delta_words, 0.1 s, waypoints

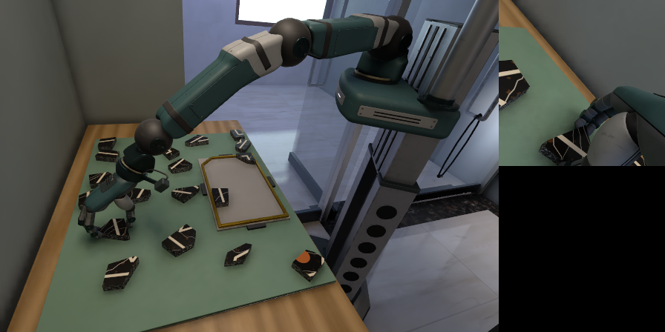R -262 483 413, 0 100 -1, -88 0 -47, 48, tips 15 14 124, 22 76 125, 4 78 125. Base. Camera 515, 6 56 83, 99 -11 0

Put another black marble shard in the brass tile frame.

R away 1 tipnear 2 cw 4 tipright 2 close 15t500510499i499495499m501494499 B500500500
